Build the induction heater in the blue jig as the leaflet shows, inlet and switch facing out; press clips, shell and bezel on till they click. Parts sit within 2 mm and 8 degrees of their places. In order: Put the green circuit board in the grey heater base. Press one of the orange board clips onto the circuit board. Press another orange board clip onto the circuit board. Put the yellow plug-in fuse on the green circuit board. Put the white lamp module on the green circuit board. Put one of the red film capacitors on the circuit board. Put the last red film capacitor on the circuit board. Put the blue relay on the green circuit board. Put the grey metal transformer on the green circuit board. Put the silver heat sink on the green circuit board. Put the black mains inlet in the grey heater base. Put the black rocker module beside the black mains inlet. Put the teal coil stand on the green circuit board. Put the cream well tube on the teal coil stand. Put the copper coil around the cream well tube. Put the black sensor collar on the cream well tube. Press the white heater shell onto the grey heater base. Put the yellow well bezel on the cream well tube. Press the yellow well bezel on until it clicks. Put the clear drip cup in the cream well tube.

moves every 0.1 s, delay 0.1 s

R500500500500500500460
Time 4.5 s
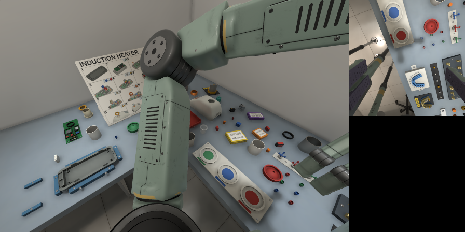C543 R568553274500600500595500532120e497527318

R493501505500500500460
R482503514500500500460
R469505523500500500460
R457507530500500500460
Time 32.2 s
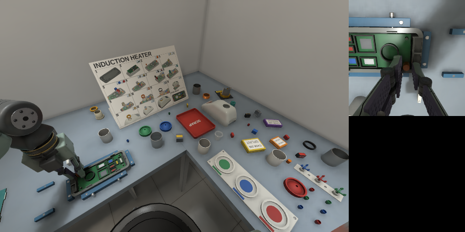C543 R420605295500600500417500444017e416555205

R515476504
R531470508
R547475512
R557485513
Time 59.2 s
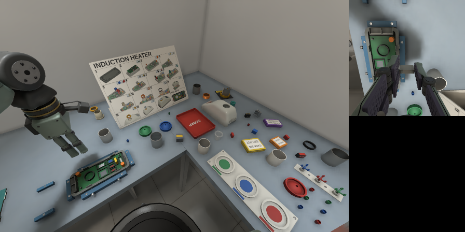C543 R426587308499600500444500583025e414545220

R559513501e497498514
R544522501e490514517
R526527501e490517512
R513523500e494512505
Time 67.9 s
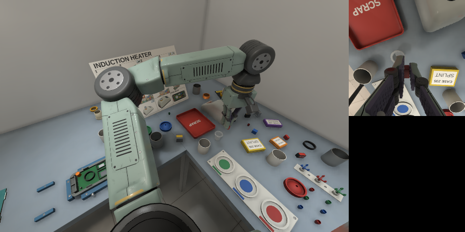C543 R549590337500600501597499524008e461546322

R442498480499470500500
R442500480499469501500e448493455
R442501480499468501500
R442501480499467501500
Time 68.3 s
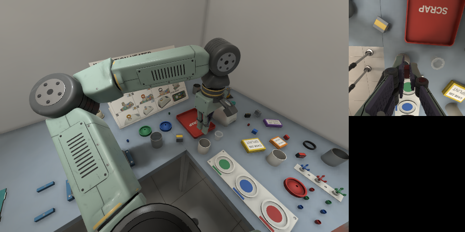C543 R521588328501600501574499568008e433542300

R441501480499467500500
R442501481499467500500
R442501480499466501500
R443500480499467501500
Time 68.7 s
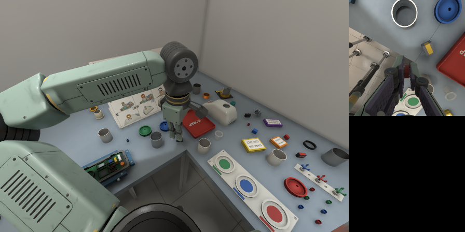C543 R496588319501600501532499595008e416544274

R442500480499469500500
R441501481499470500500
R442502481499471501500e491510435
R443504481499472501500e498506435
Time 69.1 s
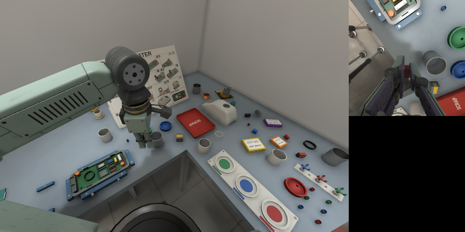C543 R474588312501600500491500600008e409549252

R443507480500474501500e507498433
R447512482500478501500e510500442
R460518486500483501500
R472524491500487500500
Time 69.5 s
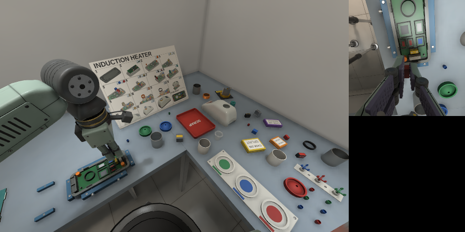C543 R450592304501600500455500589008e410550224

R485522496500493500500
R496516499
R500510500
R500507500500500501500
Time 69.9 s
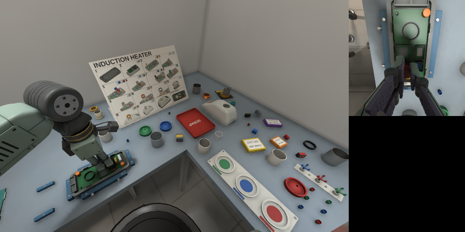C543 R442600301501600500444500583008e411556217

hold
hold
hold
R501501502
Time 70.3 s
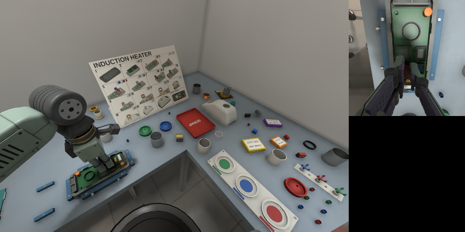C543 R442602301500600500444500583008e411556217

R502502503500501500500
R501503503
R500503501
R500503500
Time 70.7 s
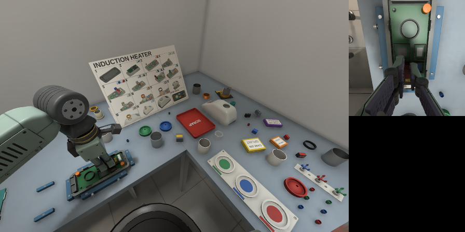C543 R443603302500600500445500583008e410556219

R500504500
R500504500
R500504500
hold
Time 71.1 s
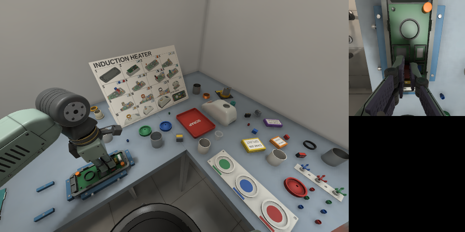C543 R443604302500600500445500583008e410557219

R500501500
hold
hold
R500501500500500500507
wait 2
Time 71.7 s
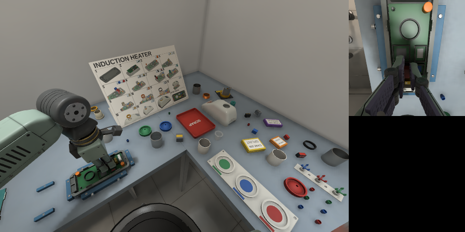C543 R443605302500600500445500583012e410557219

hold
hold
hold
R500489500500500500515
R503478500
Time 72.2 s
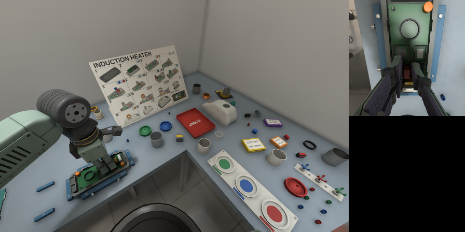C543 R443605302500600500445500583015e410557219

R518471503500502500500
R535471507500503500500
R549480510499504500500
R556490512499504500500e503470540
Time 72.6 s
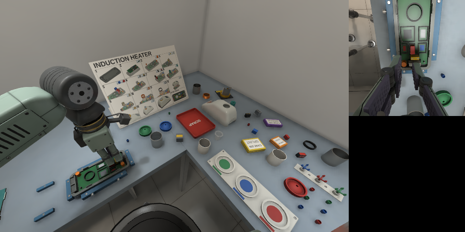C543 R453592304500600500447499585021e411550224

R560495512500505499500e504476549
R562498512500505499500e500491561
R560500512500505499500e502502572
R560501512500506499500e509502576
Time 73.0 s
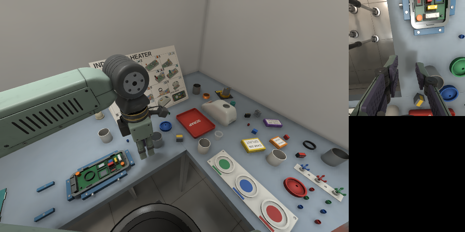C543 R482590310499600500454500589030e413540253

R562500512501507499500e517503579
R561500512501506499500e525504577
R560501513500506499500e533506575
R562501513500507499500e542501569
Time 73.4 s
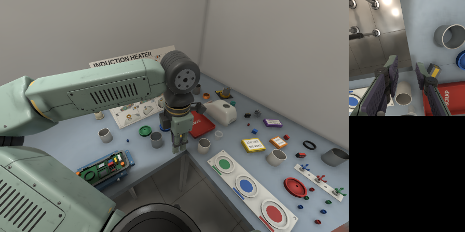C543 R505591314499600500462500593030e419541279

R560500512500506499500e546504562
R560500512500506499500e550504555
R560501513501507499500e554504548
R561500513501507499500e558509545
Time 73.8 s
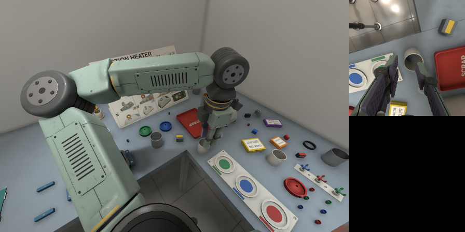C543 R535591320500600500473500596030e446542312

R561500512501507499500e559506537
R561501513500506499500
R560500513501506499500
R560500513501506499500
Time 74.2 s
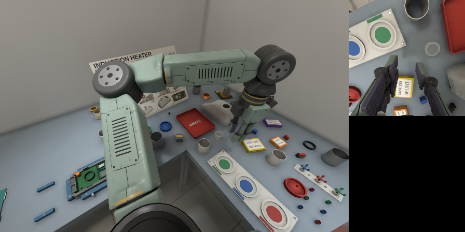C543 R558591324500600499481501598030e465543323

R561501513501506499500
R561501513501506499500
R561500514501506499500
R560501514501506499500
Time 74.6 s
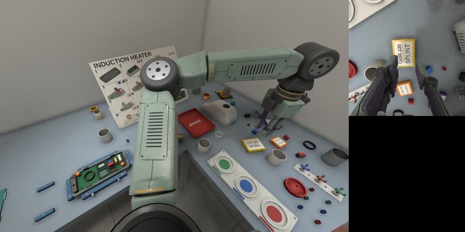C543 R588591330500600499491500600030e498543327

R559503513501505499500
R557504513500504499500
R551507512501504499500
R541510510501503499500
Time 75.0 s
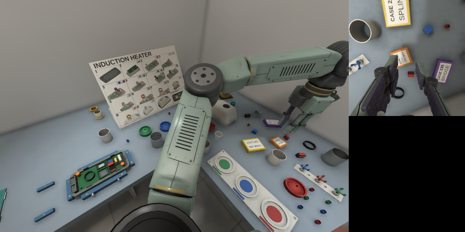C543 R609592334500600499497501600030e518545325

R529511508501502499500
R518512506
R508509505
R502505503
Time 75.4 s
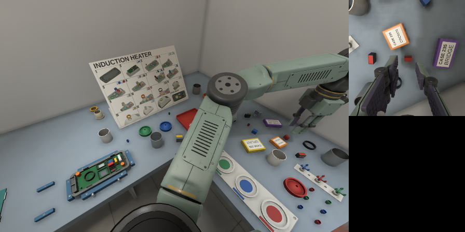C543 R621596336500600499500501600030e533550321

hold
hold
R500501500500501500500
hold
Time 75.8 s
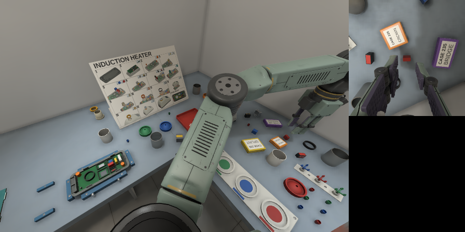C543 R621597337500600500500500600030e533550321

hold
R503509501500498500500
R507518501500497500500
R508521500500497500500
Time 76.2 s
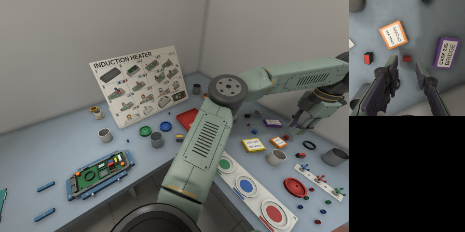C543 R622600337500600500499500600030e533551321

R507519500
R504515500500499500500
R501514500500499500500
R500510500
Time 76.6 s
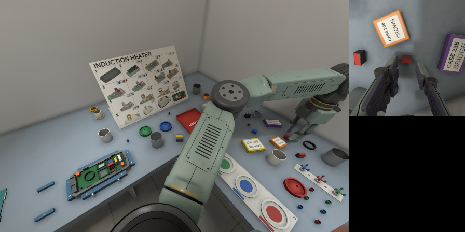C543 R624607337500600500496500600030e536555321

R500506501
R500503500
R500501500
hold
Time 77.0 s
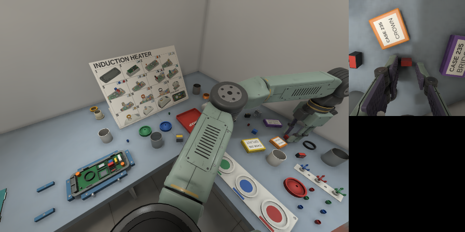C543 R624610337500600500496500600030e535556322

hold
R500500500500500500484
hold
hold
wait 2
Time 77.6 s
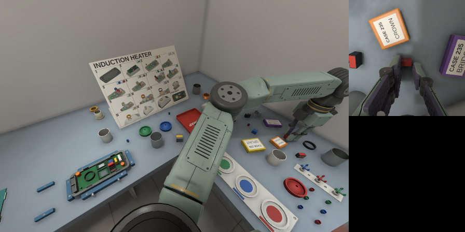C543 R624610337500600500496500600018e535556322

hold
hold
R500500500500500500496
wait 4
R500489500
R498477499
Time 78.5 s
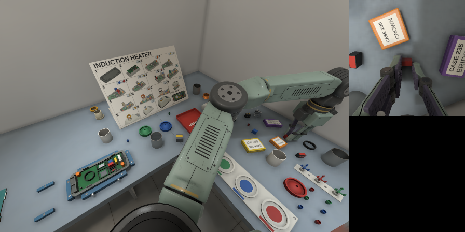C543 R624609337500600500496500600017e535556322

R488464498500503500500
R474457497500505500500
R458463494500507500500
R445476491500508501500
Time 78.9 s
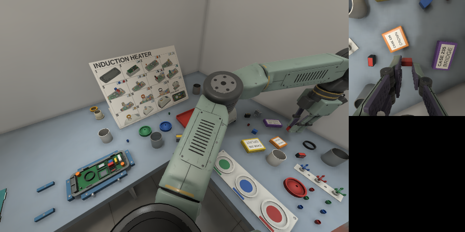C543 R617594336501600500501500600017e530549322

R437487490499509501500
R437494489499509501500
R436497488499509501500
R436498488499510501500e439503503
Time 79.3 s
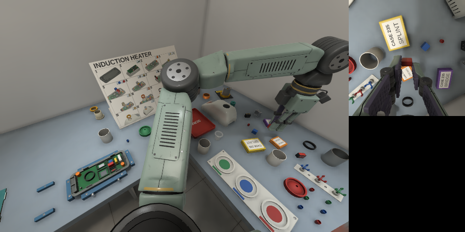C543 R590588331501600501514499599017e504543327

R436498488499511501500
R436498487499511501500
R436498486499512501500
R435498485499512501500
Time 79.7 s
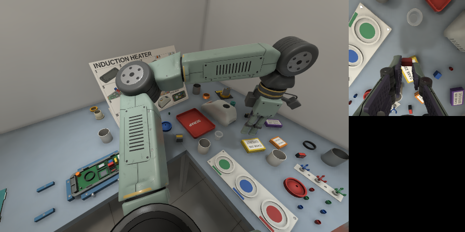C543 R562587326501600501530499595017e477545327

R436498486499512502500
R436498485499512502500e441505472
R437498485499511501500e442504466
R437498484499512501500e441502457
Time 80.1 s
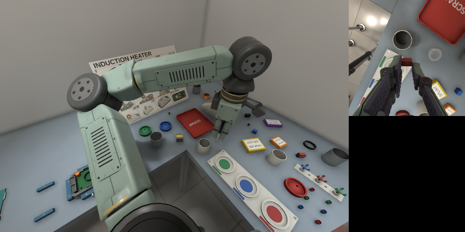C543 R535586320501600501546499589017e451548318

R436498484499512501500e442497446
R436498484499512501500e446496437
R436497484499511501500e451500432
R437498483499511501500e458498423
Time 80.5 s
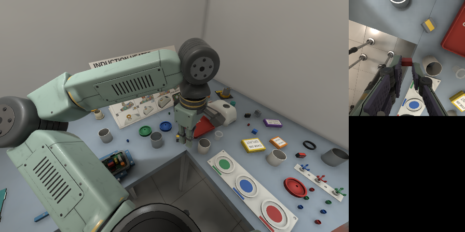C543 R504585312500600501562499578017e420549288

R437498483499511500500e465503419
R438498483499511500500e475503417
R438500484499510501500e486498414
R437503483499509501500e496495411
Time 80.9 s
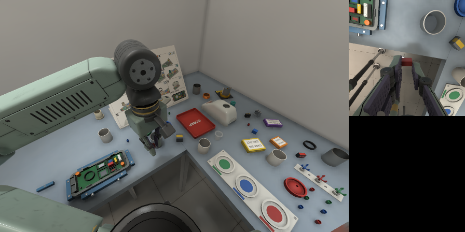C543 R481584306501600500573499568017e410550261

R437508483500509501500e503501418
R441513485500508501500e509502429
R451523487500506500500e513501441
R465531490500505500500e509508462
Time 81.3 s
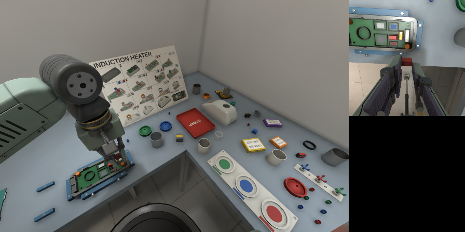C543 R455588299501600500581500559017e410550226

R482530496500503501500e501513483
R493526500e498512495
R499516500
R500509500
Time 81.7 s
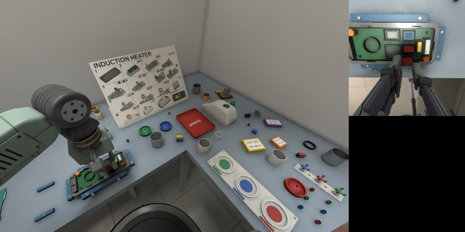C543 R448601297500600499583500556017e412554216

hold
hold
hold
R501501502
R502501503
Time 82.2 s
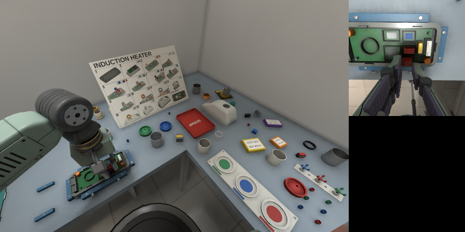C543 R448602297500600500583500556017e411556216

R502502502
R501503500
R500504500
R500504500
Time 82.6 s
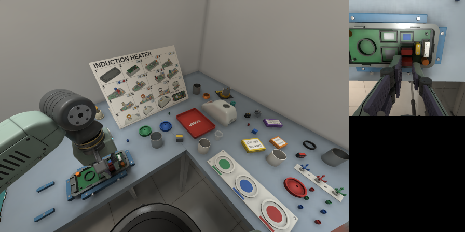C543 R448603298500600500583500556017e411556217

R500504500
R500504500
hold
hold
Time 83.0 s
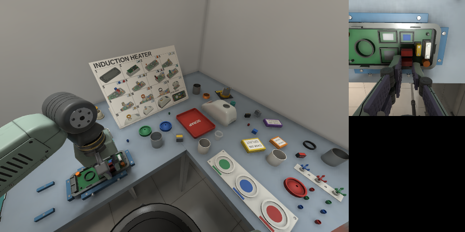C543 R448605298500600500583500556017e411557217

R500501500500500500510
R500501500500500500507
hold
hold
